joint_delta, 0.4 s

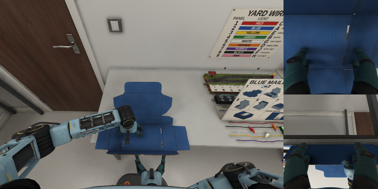R joints 18 22 -113 104 -43 -99 21, 232 -38 832, 83 -1 -56, 0 100 -1, 112, tips 19 -66 131, 19 66 131, -19 66 131, -19 -66 131. L joints 38 27 -78 96 41 -80 -22, 372 70 816, 4 0 -100, 0 100 0, 112, tips 18 67 131, 19 -66 131, -19 -66 131, -19 66 131. Torso joints 813. Base. Head 1 53. Camera 124 1 1505, 60 1 -80, 2 -100 0

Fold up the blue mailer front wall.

R569552633592744594386500t500500500i500499500m500500500r500500500 L497499496492498509493500t500498501i500501500m500499499r500501500 B500500500
